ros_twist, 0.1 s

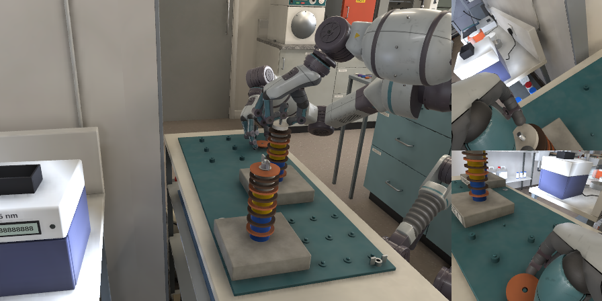R 469 -503 30, -5 42 -91, 99 13 0, 34, tips 21 20 153, 21 96 155, 9 54 92. L 665 -256 195, -12 -8 -99, -85 53 6, 20, tips 24 -29 132, 25 -84 135, 8 -54 84. Camera 1363 349 506, -60 -70 -39, -77 64 3

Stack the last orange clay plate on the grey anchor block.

right_twist: {linear: {x: 0.000, y: 0.001, z: 0.000}, angular: {x: 0.00, y: 0.00, z: 0.00}}
right_gripper: {position: 0.029}
right_thumb: {thumb_x: 0.000, thumb_y: 0.013, thumb_z: 0.000}
right_index: {index_x: 0.005, index_y: -0.021, index_z: 0.000}
right_middle: {middle_x: 0.000, middle_y: 0.000, middle_z: 0.000}
left_twist: {linear: {x: 0.003, y: -0.001, z: -0.019}, angular: {x: 0.00, y: 0.00, z: 0.00}}
left_gripper: {position: 0.018}
left_thumb: {thumb_x: 0.000, thumb_y: 0.000, thumb_z: 0.000}
left_index: {index_x: 0.000, index_y: 0.000, index_z: 0.000}
left_middle: {middle_x: 0.000, middle_y: 0.000, middle_z: 0.000}
